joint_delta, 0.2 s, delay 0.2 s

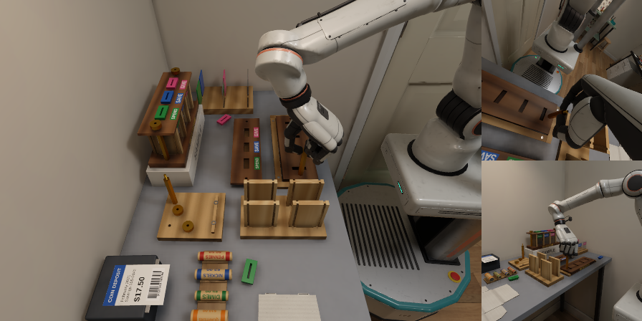R joints -17 19 91 -30 116 161, 505 144 102, 18 -1 -98, -98 7 -18, 2, tips 25 50 155, 26 82 157, 9 64 89, -14 60 80, -31 59 73. Torso joints 377. Base. Camera 610 645 620, 9 -67 -73, -100 -9 -3

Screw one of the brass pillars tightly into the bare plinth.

R500497502505492511504t500497500i500502500m500500500r500500500l501500500 B500500500
